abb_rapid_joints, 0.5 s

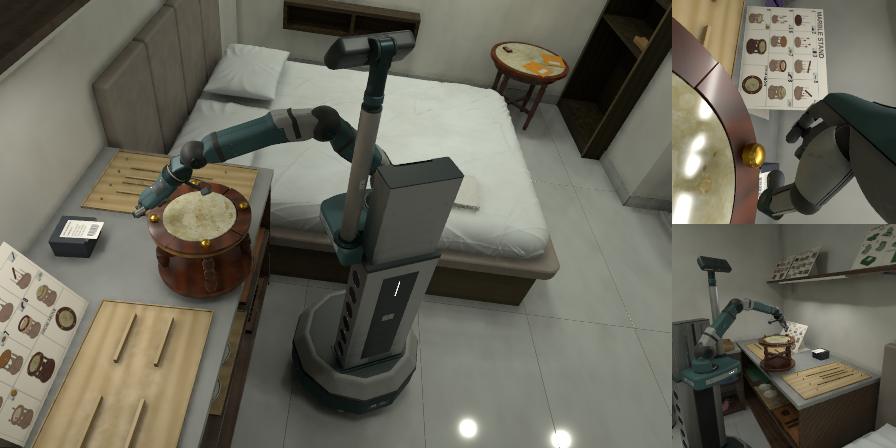R joints -87 38 68 28 -42, 108 730 1060, 41 23 -88, -49 87 0, 24, tips 16 20 106, 16 74 108, 6 43 74. Torso joints 591. Base. Camera -960 663 2048, 63 -31 -71, -34 -93 11
MoveAbsJ [-87.1,38.5,68.3,28.0,-41.5], vmax, fine, tool0;
g_MoveTo 23.8;
Set_thumb [16.2,20.0,106.3];
Set_index [16.4,74.3,107.8];
Set_middle [6.4,43.3,74.0];
Set_torso [591.5];
Set_base [0.0,0.0,0.0];

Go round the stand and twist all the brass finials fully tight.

MoveAbsJ [-87.5,37.6,74.1,19.6,-48.0], vmax, fine, tool0;
g_MoveTo 22.7;
Set_thumb [16.2,20.2,106.3];
Set_index [16.4,73.2,107.8];
Set_middle [6.4,43.3,75.0];
